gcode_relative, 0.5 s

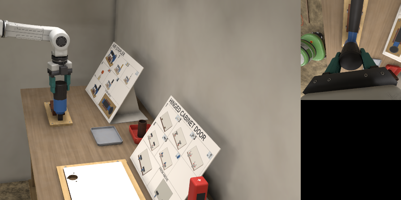R 752 288 167, 0 0 -100, 99 16 0, 58. Base. Camera 243 -1468 909, 44 81 -39, 89 -45 7

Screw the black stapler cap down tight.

G91 G1 X0.0 Y0.0 Z0.0 A0.0 B0.0 C0.0 S78.5
